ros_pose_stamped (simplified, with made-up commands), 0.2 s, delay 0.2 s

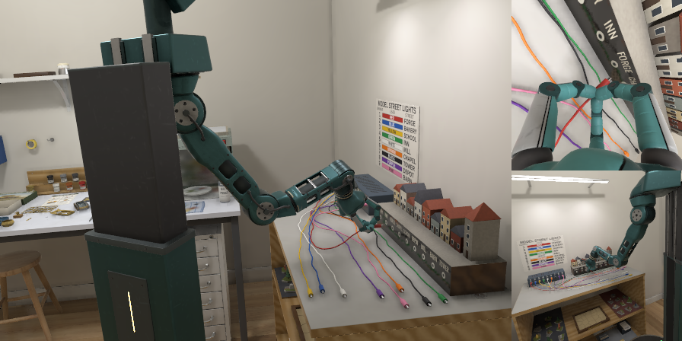R 517 -378 53, 32 -55 -78, -55 -77 32, 1, tips 0 -9 138, 5 3 135, -9 5 138. Base. Camera -766 -664 572, 85 47 -24, 47 -88 -7
pose: {position: {x: 0.5175, y: -0.3783, z: 0.0532}, orientation: {x: 0.911, y: -0.239, z: 0.236, w: 0.237}}
gripper: {position: 0.0007}
thumb: {thumb_x: 0.0000, thumb_y: -0.0093, thumb_z: 0.1376}
index: {index_x: 0.0053, index_y: 0.0031, index_z: 0.1346}
middle: {middle_x: -0.0091, middle_y: 0.0053, middle_z: 0.1375}
base: {forward: 0.0000, left: 0.0000, turn_left: 0.000}

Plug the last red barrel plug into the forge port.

pose: {position: {x: 0.5332, y: -0.3954, z: 0.0404}, orientation: {x: 0.915, y: -0.227, z: 0.241, w: 0.233}}
gripper: {position: 0.0000}
thumb: {thumb_x: 0.0000, thumb_y: 0.0026, thumb_z: 0.1293}
index: {index_x: -0.0045, index_y: -0.0028, index_z: 0.1264}
middle: {middle_x: 0.0047, middle_y: -0.0026, middle_z: 0.1262}
base: {forward: -0.0001, left: 0.0000, turn_left: 0.000}
